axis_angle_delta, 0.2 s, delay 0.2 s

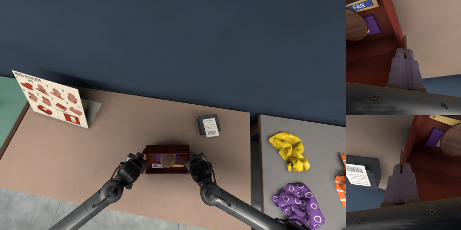R 302 -105 180, 34 -1 -94, -39 91 -15, 2. L 300 164 179, 35 1 -94, 40 90 15, 2. Base. Head 0 69. Camera 216 0 995, 36 0 -93, 0 -100 0

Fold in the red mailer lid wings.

right position: 1.1 2.6 -1.7; rotation: 0.42 -0.33 -0.84 27.4; gripper: 0.0
left position: 0.4 -1.9 -1.6; rotation: -0.38 -0.28 0.88 30.5; gripper: 0.0
